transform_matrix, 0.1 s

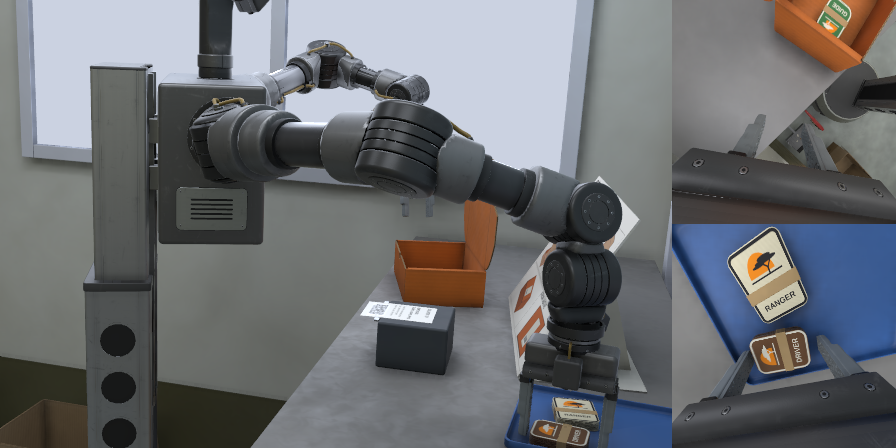R 492 -624 19, -1 0 -100, 85 -53 0, 89. L 533 325 109, 0 -28 -96, -98 -17 5, 50. Base. Camera 33 -1552 500, 16 96 -22, 99 -15 4
right matrix: 0.528 0.849 -0.007 0.492 0.849 -0.528 -0.002 -0.624 -0.006 -0.004 -1.000 0.019; gripper: 0.089
left matrix: 0.173 -0.985 0.000 0.533 -0.946 -0.167 -0.278 0.325 0.274 0.048 -0.961 0.109; gripper: 0.050
base: 0.000 0.000 0.000

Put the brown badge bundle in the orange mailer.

right matrix: 0.528 0.849 -0.006 0.492 0.849 -0.528 -0.002 -0.624 -0.005 -0.004 -1.000 0.019; gripper: 0.056
left matrix: 0.173 -0.985 0.000 0.533 -0.946 -0.166 -0.278 0.326 0.274 0.048 -0.961 0.109
